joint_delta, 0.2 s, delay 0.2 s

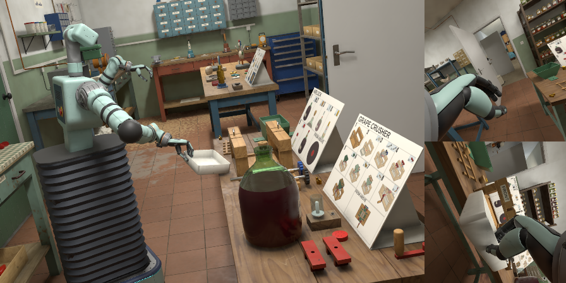R joints 12 70 -46 133 27 -114 116, 369 -389 825, 13 -48 -87, 91 -29 30, 0, tips 11 29 104, 19 39 104, 6 42 105. L joints 25 59 20 119 98 -88 53, 489 324 1121, 31 -40 -86, -92 8 -37, 19, tips 13 -23 105, 20 -55 105, 5 -55 105. Torso joints 245. Base. Camera -321 -2102 1409, 41 87 -27, 87 -46 -15

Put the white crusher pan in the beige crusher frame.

R506490488495481508491501t510522491i498495498m497483488 L499500501500501500500501t500500500i500500500m500500500 B500500500
